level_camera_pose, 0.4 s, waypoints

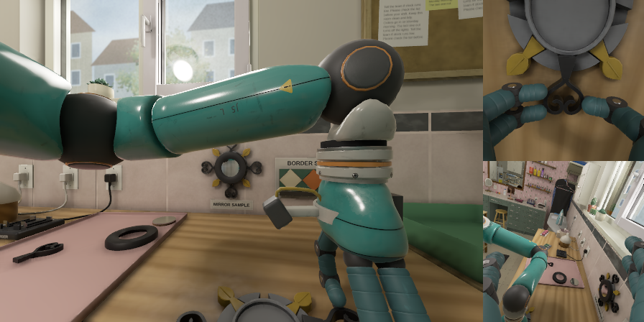R 239 -322 209, -99 7 16, 13 -32 94, 126, tips 0 -75 146, 12 74 147, -12 74 147. L 106 164 163, 1 100 2, 8 -2 100, 33, tips 0 27 129, 12 -23 131, -12 -24 131. Base. Head 6 0. Camera 1040, 0 0 100, 100 0 0
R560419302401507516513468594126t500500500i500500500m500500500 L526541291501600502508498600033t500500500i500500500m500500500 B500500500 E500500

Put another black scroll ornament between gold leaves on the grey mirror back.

L527543291501600503507497600019t500495498i500504499m500504499
